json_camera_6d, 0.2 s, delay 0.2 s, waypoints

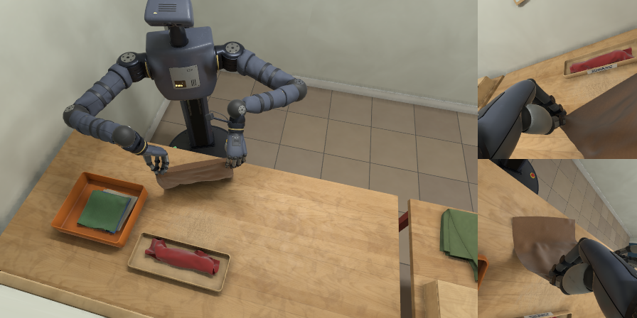R -317 46 1175, 8 87 48, 60 -43 67, 0, tips 13 40 125, 21 48 125, 3 49 126, -13 47 121, -28 49 109. L -40 21 1188, -17 65 74, -13 -76 63, 0, tips 14 -40 125, 22 -51 126, 4 -48 126, -13 -47 122, -27 -49 109. Base. Camera 1219, -1 -53 -85
{"right": {"position": [-0.317, 0.046, 1.175], "rotation": [-0.795, -0.241, 0.557, 0.602, -0.427, 0.675], "gripper": 0.000, "thumb": [0.013, 0.040, 0.125], "index": [0.021, 0.048, 0.125], "middle": [0.003, 0.049, 0.126], "ring": [-0.013, 0.047, 0.121], "little": [-0.028, 0.049, 0.109]}, "left": {"position": [-0.040, 0.021, 1.188], "rotation": [-0.977, -0.010, -0.211, -0.129, -0.762, 0.634], "gripper": 0.000, "thumb": [0.014, -0.040, 0.125], "index": [0.022, -0.051, 0.126], "middle": [0.004, -0.048, 0.126], "ring": [-0.013, -0.047, 0.122], "little": [-0.027, -0.049, 0.109]}, "base": [0.000, 0.000, 0.000]}

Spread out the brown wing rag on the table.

{"right": {"position": [-0.312, 0.090, 1.181], "rotation": [-0.783, -0.242, 0.572, 0.617, -0.417, 0.668], "gripper": 0.000, "thumb": [0.017, 0.058, 0.118], "index": [0.019, 0.039, 0.122], "middle": [0.005, 0.042, 0.123], "ring": [-0.013, 0.047, 0.122], "little": [-0.028, 0.049, 0.109]}, "left": {"position": [-0.035, 0.066, 1.194], "rotation": [-0.976, -0.013, -0.216, -0.129, -0.765, 0.631], "gripper": 0.000, "thumb": [0.017, -0.060, 0.118], "index": [0.020, -0.039, 0.121], "middle": [0.005, -0.043, 0.123], "ring": [-0.012, -0.047, 0.122], "little": [-0.027, -0.049, 0.109]}, "base": [0.000, 0.000, -0.001]}
